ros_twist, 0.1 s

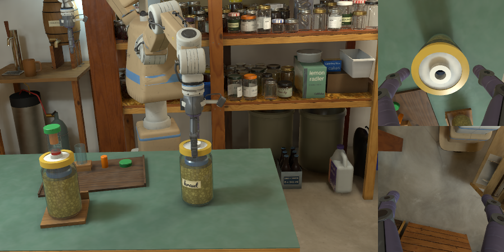R 340 -225 298, 0 0 -100, 0 100 0, 126, tips 0 -74 146, 0 74 147. L -12 787 175, 0 0 -100, 27 96 0, 100, tips 0 59 146, 0 -58 146. Base. Camera 224 1935 668, -18 -92 -35, -98 20 -5

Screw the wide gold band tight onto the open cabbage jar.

right_twist: {linear: {x: 0.000, y: 0.000, z: 0.000}, angular: {x: 0.00, y: 0.00, z: 0.00}}
right_gripper: {position: 0.126}
right_thumb: {thumb_x: 0.000, thumb_y: 0.000, thumb_z: 0.000}
right_index: {index_x: 0.000, index_y: 0.000, index_z: 0.000}
left_twist: {linear: {x: 0.007, y: -0.004, z: 0.008}, angular: {x: 0.00, y: 0.00, z: 0.39}}
left_gripper: {position: 0.101}
left_thumb: {thumb_x: 0.000, thumb_y: 0.000, thumb_z: 0.000}
left_index: {index_x: 0.000, index_y: 0.000, index_z: 0.000}
cmd_vel: {linear: {x: 0.000, y: 0.000}, angular: {z: 0.00}}
